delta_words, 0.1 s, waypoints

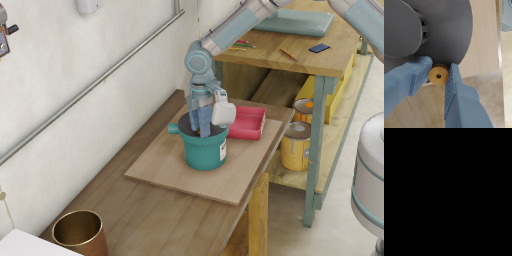R -17 847 1254, 0 100 0, 58 0 -82, 24. Base. Camera 1017, -4 55 83, 100 6 0

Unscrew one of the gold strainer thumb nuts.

R right 4 up 1 away 8 ccw 43 close 24
